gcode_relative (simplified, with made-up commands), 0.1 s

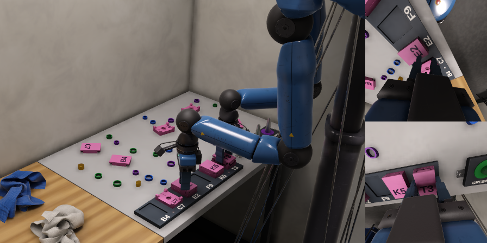R 262 -51 43, 0 0 -100, -34 -94 0, 47. L 330 200 67, 0 0 -100, -42 91 0, 25. Base. Camera -34 1447 966, 26 -85 -46, -95 -32 5

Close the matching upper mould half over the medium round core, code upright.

T1 G91 G1 X-0.1 Y-0.3 Z-2.7 A0.0 B0.0 C0.0 S43.3
